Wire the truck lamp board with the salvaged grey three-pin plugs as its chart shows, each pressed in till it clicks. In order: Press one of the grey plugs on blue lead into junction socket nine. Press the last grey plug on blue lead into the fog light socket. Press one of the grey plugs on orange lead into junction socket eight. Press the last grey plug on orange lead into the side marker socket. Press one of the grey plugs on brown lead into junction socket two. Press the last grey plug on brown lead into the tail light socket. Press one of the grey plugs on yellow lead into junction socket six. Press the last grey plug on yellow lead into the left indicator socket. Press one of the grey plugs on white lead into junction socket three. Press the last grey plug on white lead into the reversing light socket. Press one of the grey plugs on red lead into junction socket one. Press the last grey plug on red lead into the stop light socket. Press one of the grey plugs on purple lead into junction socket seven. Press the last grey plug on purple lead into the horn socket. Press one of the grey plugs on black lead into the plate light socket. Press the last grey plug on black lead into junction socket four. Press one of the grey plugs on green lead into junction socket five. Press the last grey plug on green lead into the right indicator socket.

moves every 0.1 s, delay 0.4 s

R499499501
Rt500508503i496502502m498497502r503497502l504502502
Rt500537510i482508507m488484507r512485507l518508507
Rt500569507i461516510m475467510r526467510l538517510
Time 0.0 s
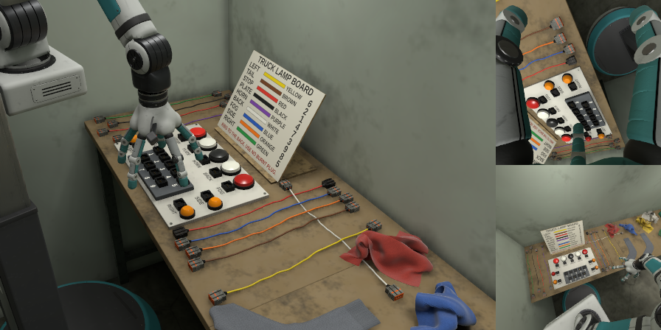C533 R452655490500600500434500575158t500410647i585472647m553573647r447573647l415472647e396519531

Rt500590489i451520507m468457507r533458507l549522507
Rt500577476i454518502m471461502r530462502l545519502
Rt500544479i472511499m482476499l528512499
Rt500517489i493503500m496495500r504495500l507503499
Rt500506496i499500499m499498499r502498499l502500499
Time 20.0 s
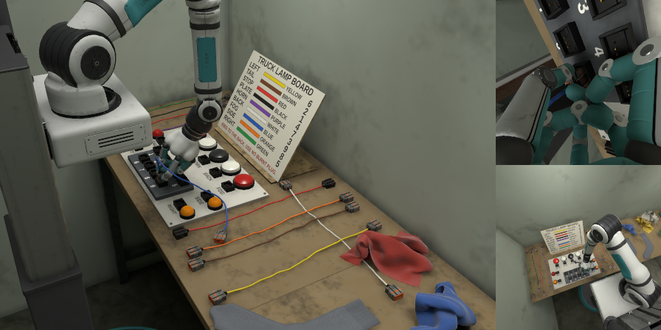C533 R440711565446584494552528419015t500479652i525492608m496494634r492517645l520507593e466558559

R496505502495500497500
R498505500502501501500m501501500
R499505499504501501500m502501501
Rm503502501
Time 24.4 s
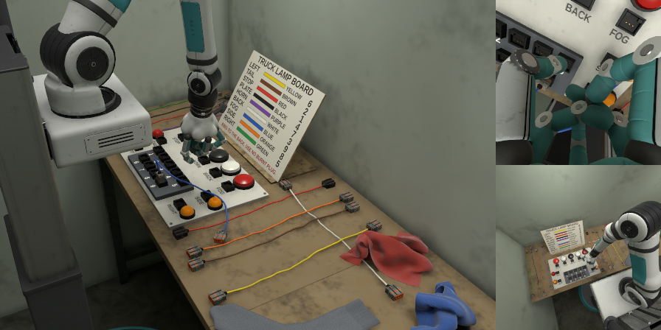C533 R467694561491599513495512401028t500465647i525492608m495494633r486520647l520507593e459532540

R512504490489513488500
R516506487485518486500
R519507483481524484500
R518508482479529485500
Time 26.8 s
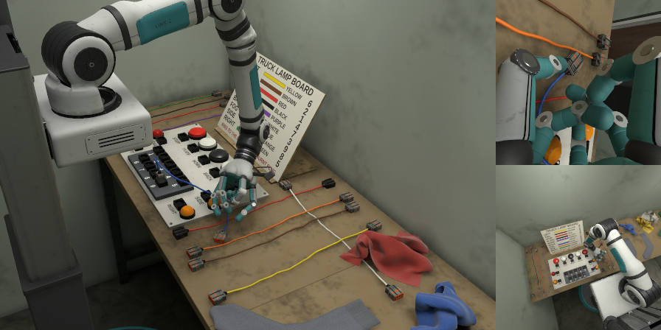C533 R487714521470557423405475518028t500465647i525492608m495494633r486520647l520507593e483580552

R498513496
R500508498500500500500
hold
hold
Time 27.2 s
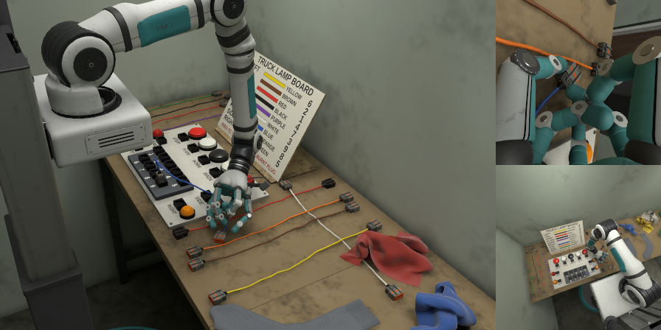C533 R484719514474556421404476514028t500465647i525492608m495494633r486520647l520507593e485583551

hold
Rt500510503r505493500
Rt500513501r510486492
Rt500516499r510486491
Rt500521494r509487490
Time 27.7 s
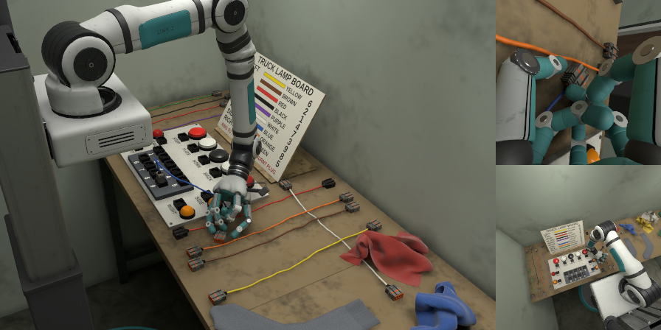C533 R484722514474556421404475514028t500465647i525492608m495494633r486520647l520507593e485587552

Rt500522493r507486490
Rt500523491r505484490
Rt500524490r504482489
Rt500523490r504481489
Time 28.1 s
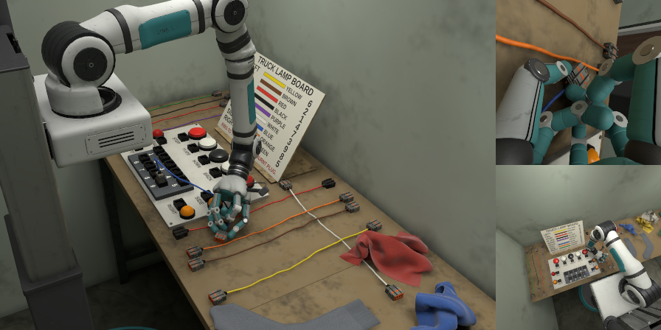C533 R484722514474556421404476514016t500473650i525492608m495494633r493513643l520507593e485587552

Rt500521490r505480488
hold
hold
R499485499
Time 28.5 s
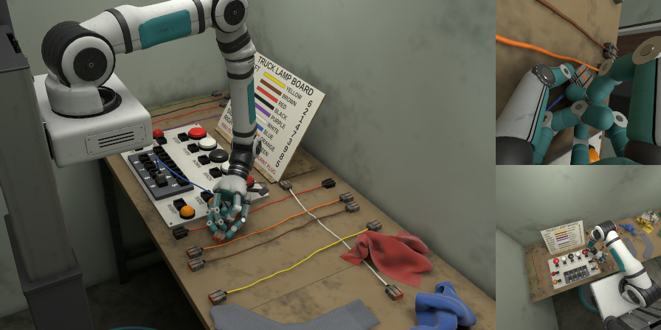C533 R484722514474556421404476514015t500478651i525492608m495494633r494517644l520507593e485587552

R499471500500499500500
R499468504503491500500
R498471508507481500500
R498476511511474500500
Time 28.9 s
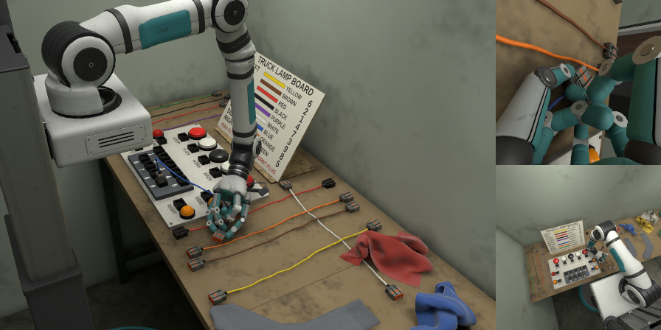C533 R484721514474556421404475514015t500479651i525492608m495494633r494517644l520507593e485584551

R498482511515470501500
R499485512519470503500
R500485514523472505500
R502487517527476507500
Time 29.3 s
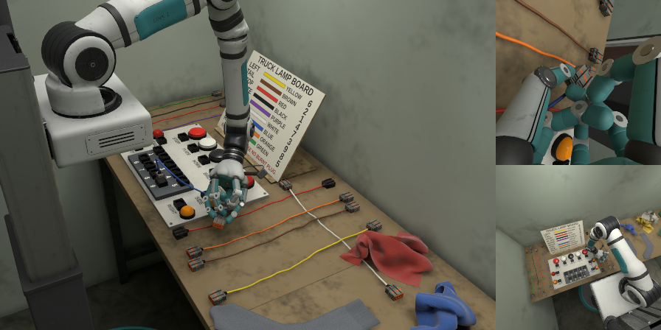C533 R484710516486560421403475499015t500479651i525492608m495494633r494517644l520507593e479571554

R502490518528480509500
R502493516525485509500
R502496513522489509500
R503497512520491508500
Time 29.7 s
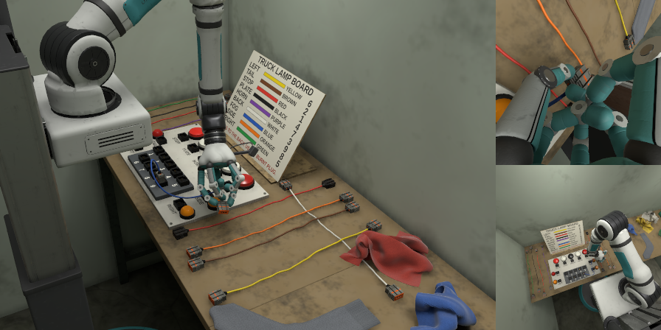C533 R485703523514580442415480451015t500480651i525492608m495494633r494517644l520507593e469551552

R504498515522489511500
R505499520525485515500
R507498520523483515500
R506499516518482513500
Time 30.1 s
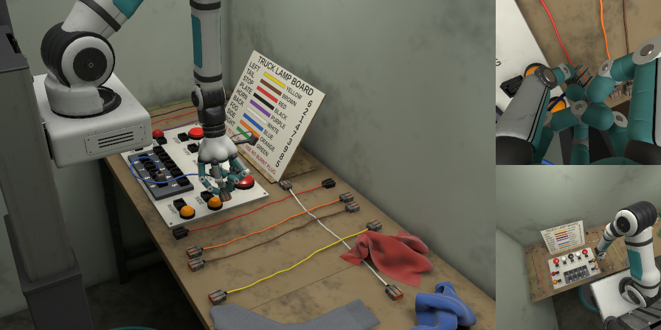C533 R485701531513597479433493426015t500480651i525492608m495494633r494517644l520507593e469538538

R506500515515482512500
R506499519513478513500
R506498523511472513500
R506498524508468512500
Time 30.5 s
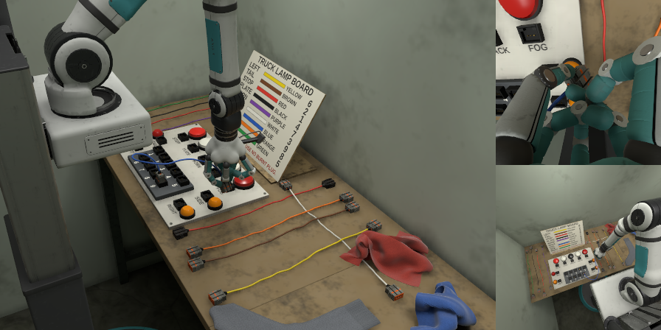C533 R486700542491598516453510412015t500480651i525492608m495494633r494517644l520507593e477539524

R505497525504466511500
R503497525500465510500
R502499522497465508500
R501506519496469506500
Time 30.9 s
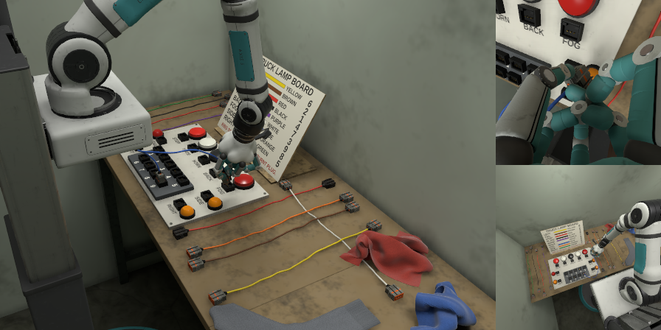C533 R488699550468591525480519404015t500480651i525492608m495494633r494517644l520507593e482544524

R500514517496475504500
R500522510497485502500
R500526503499494500500
R500519499
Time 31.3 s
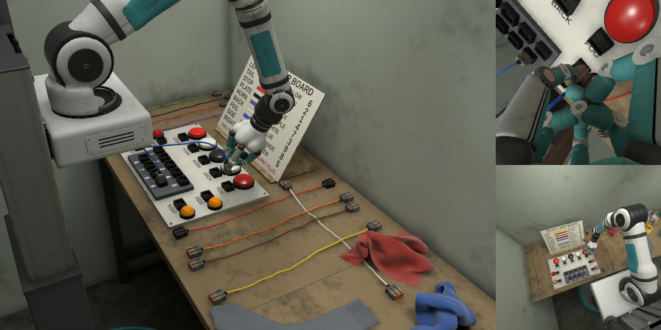C533 R489699560446584502529521406015t500480651i525492608m495494633r494517644l520507593e483554536

R500507499
R499500499
hold
hold
